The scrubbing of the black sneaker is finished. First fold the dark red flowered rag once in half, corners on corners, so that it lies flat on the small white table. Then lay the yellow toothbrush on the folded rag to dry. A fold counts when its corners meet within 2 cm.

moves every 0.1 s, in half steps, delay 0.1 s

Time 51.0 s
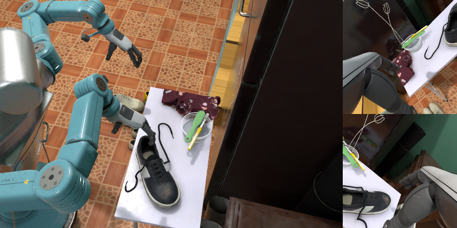C552 R484729410500600500598500479096t515488623i521606624m504606625e453682342 L467746506500600500402500521096t515512623i521394624m504394625e381724537

hold
L510508502500502500500t500494501i500506501m500506500
L529520503500504500500t500489501i500511501m500512500e527514508
L552536505500508500500t500489501i500512501m500512500e546514514
L572550507500512500500t500488500i500512500m500512500
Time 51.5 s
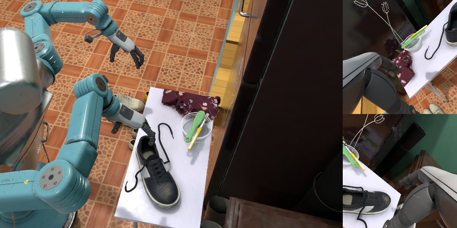C552 R484729410500600500598500479096t515488623i521606624m504606625e453682342 L473750507500600500403500524083t515502624i521405626m504404625e386726539

L583558509500512500500t500488500i500511500m500512500
L589562509501514498500t500488500i500511500m500512500
L591564510501514498500t500487500i500511500m500512500
L591564510501514498500t500497500i500501500m500501500
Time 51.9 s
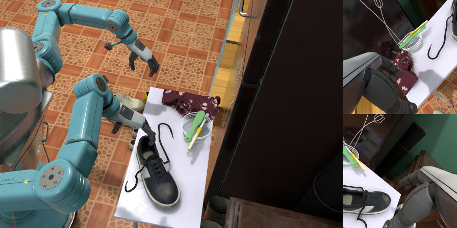C552 R484729410500600500598500479096t515488623i521606624m504606625e453681342 L490763509499600500406499533056t515489624i521418626m504418625e401722542

L591564510501514498500t501487499i500507499m500503499
L591564510501514498500t500499500i500504500m500504500
L582564510501512498500t500497500m500505500
L567562509501510498500t499501500m500504500
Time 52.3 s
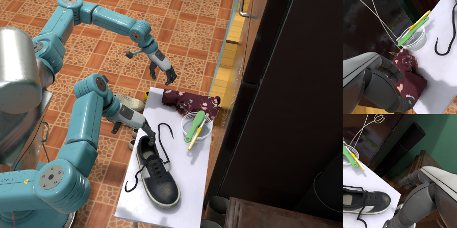C552 R484729410500600500598500479096t515488623i521606624m504606625e453681342 L509776510499600500409499542045t516483624i521424625m504422625e420717542

L551562507501510498500t500490498i500506499
L541564505499508497500t500499500i500501500m500501500
L533560504499506497500
L524548505501504498500
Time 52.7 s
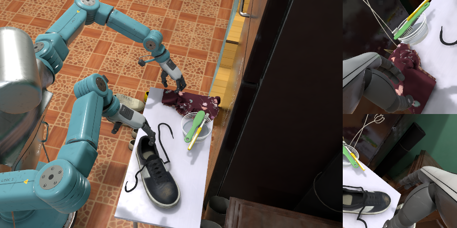C552 R484729410500600500598500479096t515488623i521606624m504606625e453681342 L518789512500600500412500548040t515480624i521426625m504424625e433714539

L514530503
Li500499500
hold
hold
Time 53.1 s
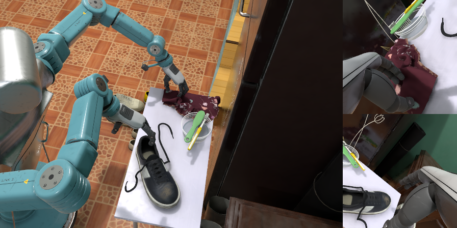C552 R484729410500600500598500479096t515488623i521606624m504606625e453681342 L519793512500600500413500548043t515482624i521424626m504424625e437713538

hold
L500502500
L500506500
L500510500
L500512500
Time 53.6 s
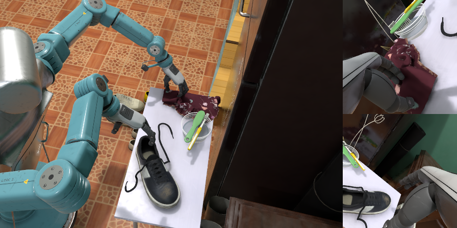C552 R484729410500600500598500479096t515488623i521606624m504606625e453681342 L519794512500600500412500548043t515482624i521424626m504424625e437713538

L500512500500502500500
L500512500
L501512498
L501512498
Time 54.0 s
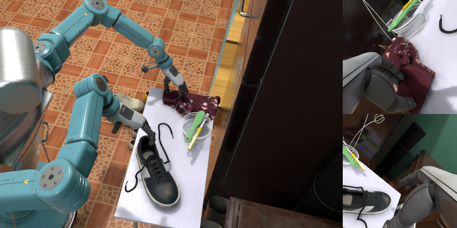C552 R484729410500600500598500479096t515488623i521606624m504606625e453681342 L520796512500600500413500549043t515482624i521425625m504424625e438713537

L498514499
L497500501
hold
hold
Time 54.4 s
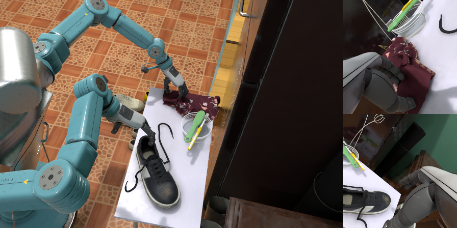C552 R484729410500600500598500479096t515488623i521606624m504606625e453682342 L520796512500600500413500549043t515482624i521425625m504424625e438713537

Li500499500
hold
hold
hold
hold
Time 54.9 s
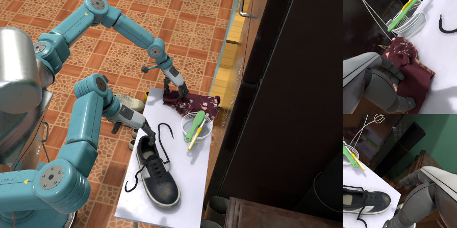C552 R484729410500600500598500479096t515488623i521606624m504606625e453681342 L519796512500600500413500549043t515482624i521424625m504424625e438713537

hold
L498502495i501499500
L491502484
L485502473
L481502465
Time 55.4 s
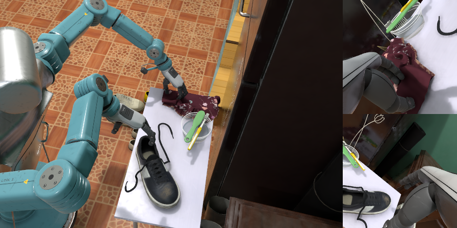C552 R484729410500600500598500479096t515488623i521606624m504606625e453681342 L518796509500600500413500549043t515482624i522424625m504424625e437713538

L481504465
L481504465
L480502464
L480504464i500500501
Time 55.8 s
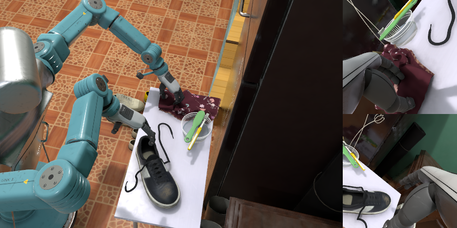C552 R484729410500600500598500479096t515488623i521606624m504606625e453681342 L514796501500600500413500549043t515482624i522424625m504424625e436713538

L480504464
L480502462
L481504465i500501500
L482504469
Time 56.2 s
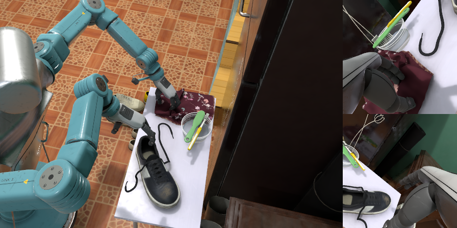C552 R484729410500600500598500479096t515488623i521606624m504606625e453681342 L510796494501600500413501549043t515482624i521424626m504424625e435713539

L486504475
hold
L497504497
hold
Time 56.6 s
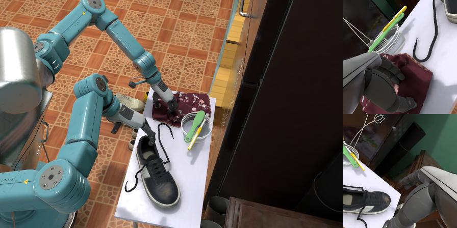C552 R484729410500600500598500479096t515488623i521606624m504606625e453681342 L509796491501600500413501549043t515482624i521425626m504424625e435713538

Li500499500
L500502500
L500490504
L501472509501504503500
L501460520500512500500
